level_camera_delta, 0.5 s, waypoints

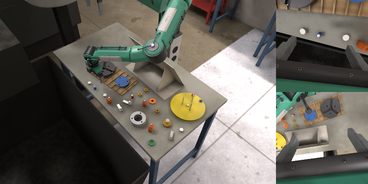R -233 623 1110, 0 100 0, -65 0 76, 110. L -270 1019 1003, -4 98 17, 67 15 -73, 110. Base. Camera 2023, 0 76 65, 100 1 0

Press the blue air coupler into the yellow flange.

R500500500 L470489504481504496500 B500500500
